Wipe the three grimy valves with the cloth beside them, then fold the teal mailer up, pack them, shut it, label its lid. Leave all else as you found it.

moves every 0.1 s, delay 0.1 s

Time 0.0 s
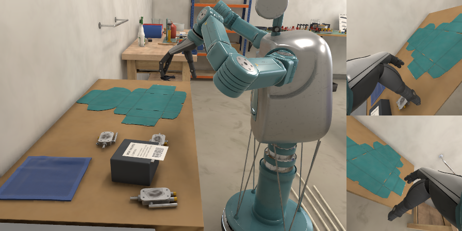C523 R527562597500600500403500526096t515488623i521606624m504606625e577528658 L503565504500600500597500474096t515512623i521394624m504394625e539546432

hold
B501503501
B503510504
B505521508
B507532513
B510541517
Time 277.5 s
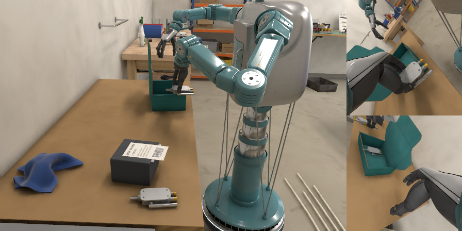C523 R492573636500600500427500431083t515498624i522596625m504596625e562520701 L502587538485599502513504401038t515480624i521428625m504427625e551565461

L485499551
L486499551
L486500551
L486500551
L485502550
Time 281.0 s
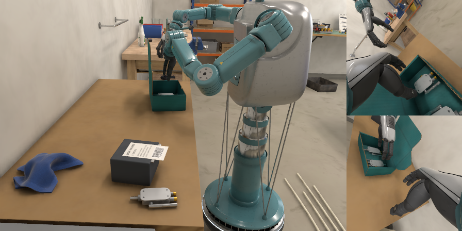C523 R492573636500600500427500431083t515498624i522596625m504596625e562520701 L492587580485599502513504401073t515497624i521410625m504409625e531569497

L510498466501485496500i500499500m500499500
L513497457502481496500
L513497458502480496500t500501500
L513498459501480496500
L512498459501481495500i500499500m500499500
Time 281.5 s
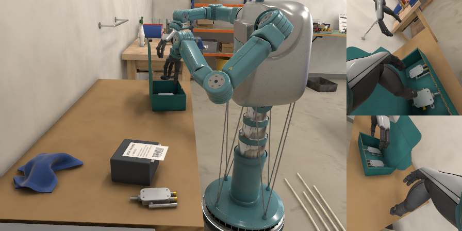C523 R492573636500600500427500431083t515498624i522596625m504596625e562520701 L498586560491600502544505410075t515498624i522409626m504409625e540572481

L512497459502481495500e525503472
L511497458502481496500
L510498460501481497500
L508498461500481498500
L504498463500480499500
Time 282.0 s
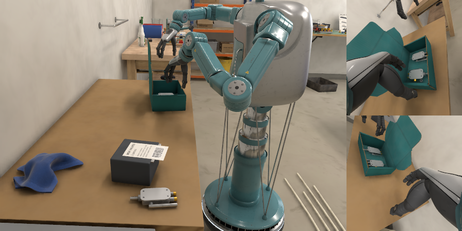C523 R492573636500600500427500431083t515498624i522596625m504596625e562520701 L503585539497600503572504431076t515498624i522408626m504408625e554571465

L500498463500480499500
L496499463499480499500
L493500462499480500500
L492501462500480500500
L493500461500480500500
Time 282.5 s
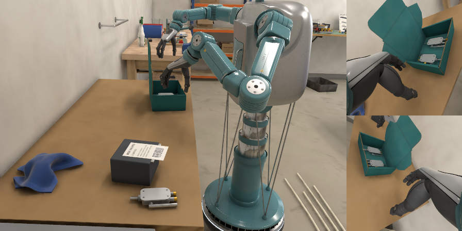C523 R492573636500600500427500431083t515498624i522596625m504596625e562520701 L500584517497600502593504464076t515498624i522408626m504408625e564567455

L496499460499480500500
L498499460499481500500
L500498458500481500500
L502497456500480500500
L506495456499480500500e523486488
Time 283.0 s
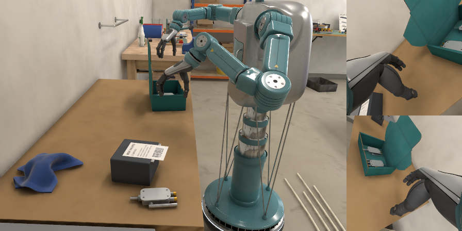C523 R492573636500600500427500431083t515498624i522596625m504596625e562520701 L499583498497600501600503496076t515498624i522408626m504408625e574560447

L507495456499480500500e523487489
L506495456500480500500e521489492
L504496455500480500500
L498497453499480500500
L493498451499480499500
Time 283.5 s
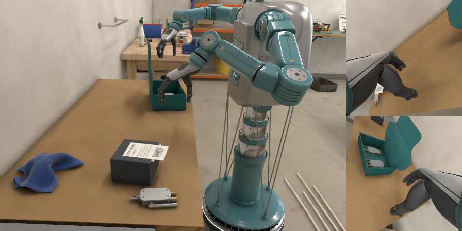C523 R492573636500600500427500431083t515498624i522596625m504596625e562520701 L500581472497600499594503535076t515498624i522408626m504408625e584556443

L490498451499480499500
L490498451499480500500
L490498450499480501500
L490498450500480500500
L490499450500480500500
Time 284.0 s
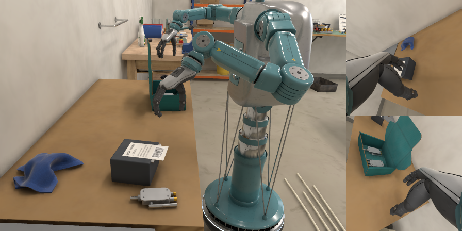C523 R492573636500600500427500431083t515498624i522596625m504596625e562520701 L494580446498600499575502566076t515498624i522408626m504408625e582554443

L490499451499481500500
L492499453499481501500
L493500456500480502500
L494502460500480503500
L495502463500481503500
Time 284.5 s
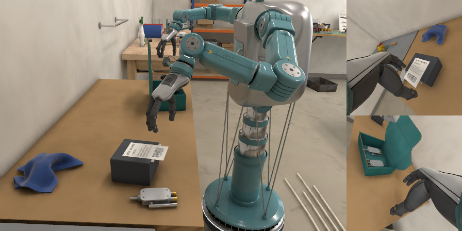C523 R492573636500600500427500431083t515498624i522596625m504596625e562520701 L490580424496600498551503586076t515498624i522408626m504408625e575553443

L496502464500481504500
L496502464500480504500
L496503464500480504500
L496503464500481504500
L496503466500481504500
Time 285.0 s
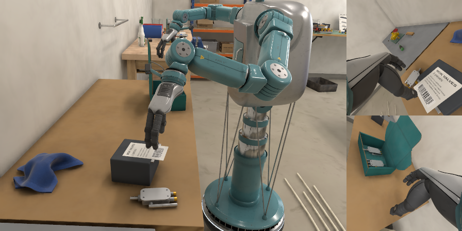C523 R492573636500600500427500431083t515498624i522596625m504596625e562520701 L487581404490599497514504599076t515498624i522408626m504408625e566553446

L496504467500481504500
L496509470499483503500
L497516474499487502500
L498525484499493502500
L499529494
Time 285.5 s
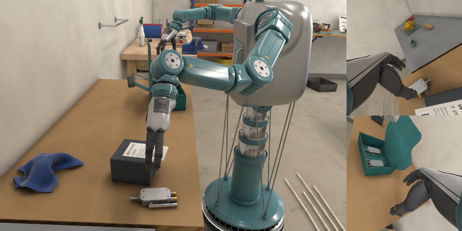C523 R492573636500600500427500431083t515498624i522596625m504596625e562520701 L485590391487599495491504600076t515498624i522408626m504408625e555552451

L500521499
L500508500500500500500
hold
hold
hold
L501508500
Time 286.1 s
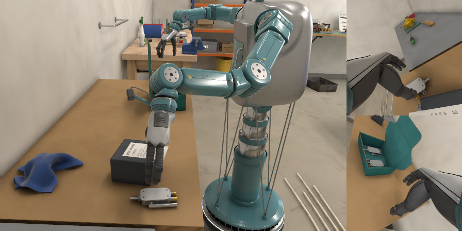C523 R492573636500600500427500431083t515498624i522596625m504596625e562520701 L485593391487599495491504599076t515498624i522408626m504408625e555554451

L503515500500499500500
L503519500
L501518500
L500519500
L500519500
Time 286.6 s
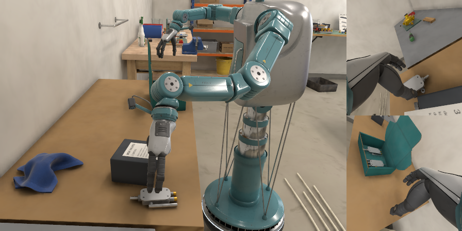C523 R492573636500600500427500431083t515498624i522596625m504596625e562520701 L486602391487599495490504599076t515498624i522408626m504408625e555557453

L500519501
L499518501
L499518500
L500517500t501501501
L500512500
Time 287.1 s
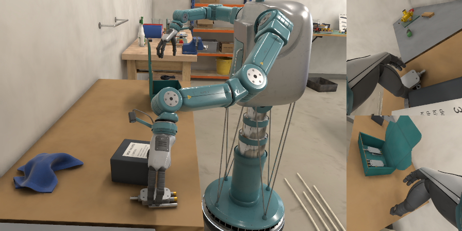C523 R492573636500600500427500431083t515498624i522596625m504596625e562520701 L486611391487599495490504599076t514498624i522408626m504408625e553559455

hold
hold
Li500502500m500503500
Lt501494500i500508500m500508500
Lt501491500i500511500m500512500
Li500511500m500512500
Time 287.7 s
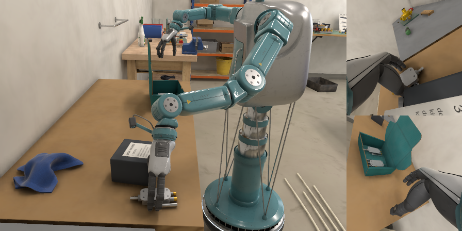C523 R492573636500600500427500431083t515498624i522596625m504596625e562520701 L486613391487599495490504599065t515495625i521415626m504415625e553559456

Lt500491500i500512500m500512500
Lt500491500i500512500m500499500
Lt500491500i500512500m500497500
Lt500499499i499502499m500503499
Lt501488498i499508498m500510499
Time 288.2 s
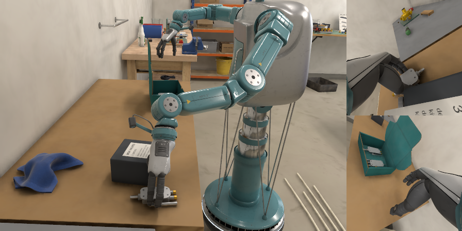C523 R492573636500600500427500431083t515498624i522596625m504596625e562520701 L486612391487599494490504599047t515486625i522428626m504419626e553559456

Lt502476495i499514495m500513497
Lt502472494i500517495m500510497
Lt502470492i500520494m501515496
hold
hold
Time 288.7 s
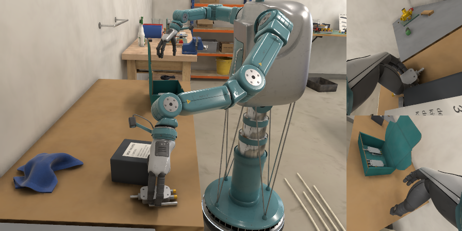C523 R492573636500600500427500431083t515498624i522596625m504596625e562520701 L486612391487599494490504599041t516483624i522431625m505425625e553559456

L500500500m500515496
L499497500
L499492500
L500484500e506495493
L501479500
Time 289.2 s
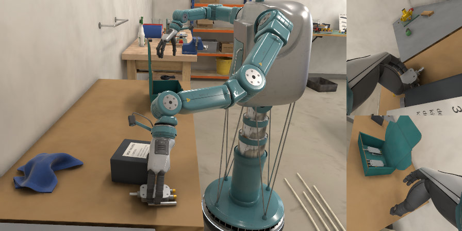C523 R492573636500600500427500431083t515498624i522596625m504596625e562520701 L486608391487599494490504599038t516483624i522430625m504430625e554558454

L500477499t502471492i498521494m500509497
L500474500
L500465500
L500460500
L500471500
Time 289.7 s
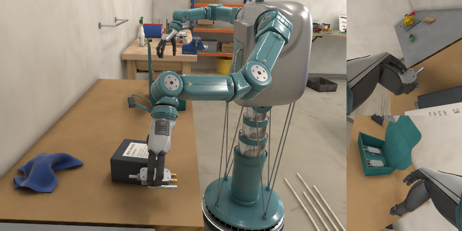C523 R492573636500600500427500431083t515498624i522596625m504596625e562520701 L486594391487599494490504599038t516482624i521430625m504430625e556554451

hold
hold
L500499499
hold
L501491504500501500500
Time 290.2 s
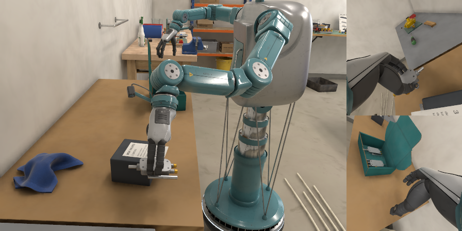C523 R492573636500600500427500431083t515498624i522596625m504596625e562520701 L486591391487599495490504599038t516482624i521430625m504430625e556553450

L501477510500503499500
L502473519500508498500
L502482530500514497500
L504494538499518497500
L504500542499519496500e528503492
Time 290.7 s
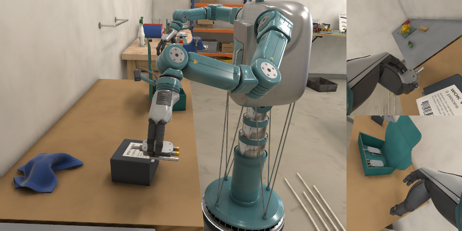C523 R492573636500600500427500431083t515498624i522596625m504596625e562520701 L487582403489599495508506600038t516482624i521430625m504430625e564554447

L504501544500519495500
L504501545500520495500t501471493
L504501545500520496500
L504501544500520496500
L505501545501519496500
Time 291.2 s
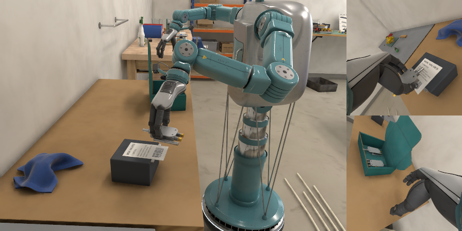C523 R492573636500600500427500431083t515498624i522596625m504596625e562520701 L490583428496600496545505589038t515483624i521430625m504430625e574554444

L506501547501519497500
L507501548502518499500
L509501550502517500500e512503500
L510502551503517501500e511503500
L510502552503517501500
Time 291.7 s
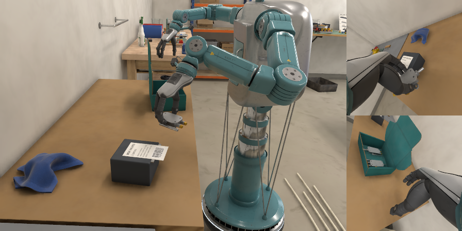C523 R492573636500600500427500431083t515498624i522596625m504596625e562520701 L496584454496600500571503570038t514483624i521430625m504430625e580556444

L510502552503516501500
L510501551503516502500
L509502551503517502500
L507503551503517501500
L501504550503517501500
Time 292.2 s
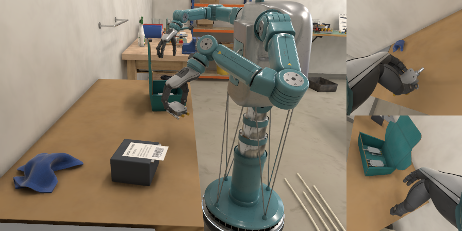C523 R492573636500600500427500431083t515498624i522596625m504596625e562520701 L501585480494600506589503546038t514483624i521430625m504430625e581560446

L493506550503518502500
L490508550503518502500
L491508551503517502500
L493507551503515501500
L494505552502512501500
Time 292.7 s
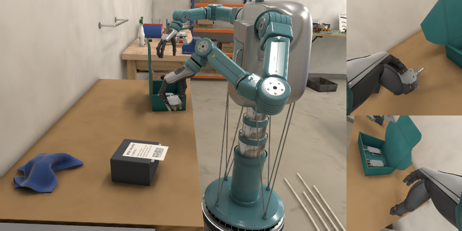C523 R492573636500600500427500431083t515498624i522596625m504596625e562520701 L497589505494599512598504521038t514483624i521430625m504430625e571569454

L496502552501508501500
L498499553
L502496552
L505495552
L508494551
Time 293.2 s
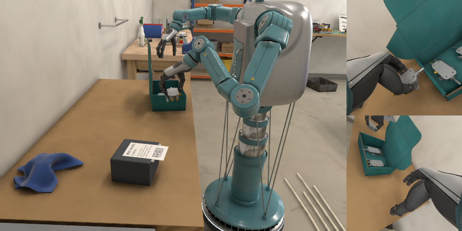C523 R492573636500600500427500431083t515498624i522596625m504596625e562520701 L499588535494599513599504514038t514483624i521430625m504430625e556580474

L509494551
L505495551t504471493m500510497
L496498551e477501544
L490502551e479497543
L488504550e483497542
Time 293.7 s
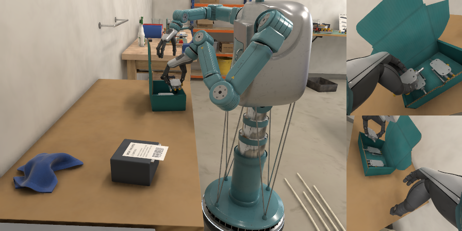C523 R492573636500600500427500431083t515498624i522596625m504596625e562520701 L499587559494599513599504514038t515483624i521430625m504430625e544582498

L489514540e493500530
L490528522e505505510
L492536506e512509495
L494534499e513509491
L495527498e510506492
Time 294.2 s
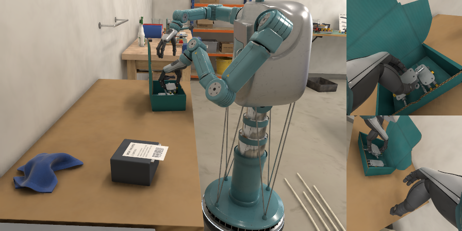C523 R492573636500600500427500431083t515498624i522596625m504596625e562520701 L494602570494599513599504514038t516483624i521430625m504430625e546584505

L496521498
L497514499t501485498i500511498m500505499
Lt500499500i500501500m500500501
L500502499t500501500i500499500m500498501
Lt500501500i500498500m500497501
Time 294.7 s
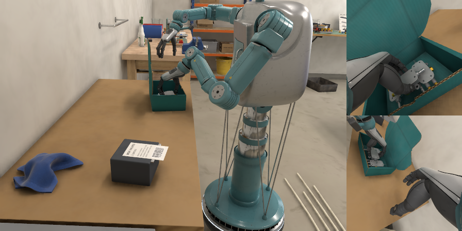C523 R492573636500600500427500431083t515498624i522596625m504596625e562520701 L493606570493599513599505514043t516486624i521428626m504430624e548585503

Lt500501500i500498500m500496501
Lt500501500i500497500m500495501
Lt500505500i500491500m500488501
Lm500486501
Lt499503500m501487501
Lt499499500m501497500
L503490500i500498500
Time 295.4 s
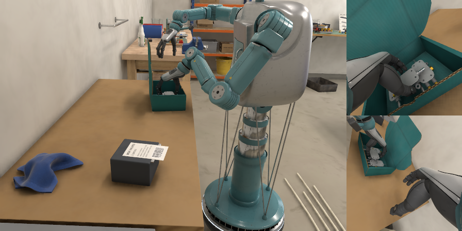C523 R492573636500600500427500431083t515498624i522596625m504596625e562520701 L493607569494599513599504514058t515490624i521420626m504415625e548586503

L507472501m500502500
L511458502t500505500i500493500m500496500
L512454503t500508500i500491500m500492500e483489513
L511462490499503500500t500505500i500495500m500495500e485489498
L511477468498509500500t500505500i500495500m500495500e491487465
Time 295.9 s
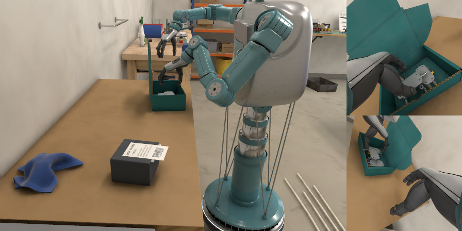C523 R492573636500600500427500431083t515498624i522596625m504596625e562520701 L498590570494599513599505513068t515494625i521412626m504412625e542582506

L511490451497513499500t500504500i500496500m500496500e502488442
L511494445496514499500e513488438
L506495446496515499500t500503500i500497500
L498496446496515499500m500499500
L493497445496515499500t500502500m500498500
